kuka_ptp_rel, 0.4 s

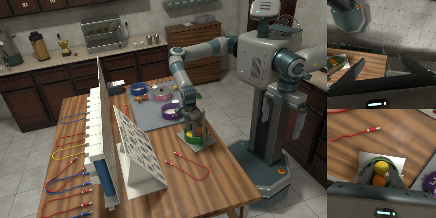R joints 95 5 -105 79 -82 76 72, 631 63 57, 0 0 -100, 1 -100 0, 53. L joints -19 123 22 100 121 -84 21, 506 502 305, 0 0 -100, 0 100 0, 128. Torso joints 689. Base. Camera 1219 963 915, -37 -76 -53, -86 49 -11

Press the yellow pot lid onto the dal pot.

R: PTP_REL {A1 -0.49, A2 -0.54, A3 -1.51, A4 -0.91, A5 0.21, A6 -1.47, A7 -0.51}
R: GRIP(43.1)
L: PTP_REL {A1 -0.47, A2 0.15, A3 0.09, A4 -0.38, A5 0.08, A6 0.13, A7 -0.23}
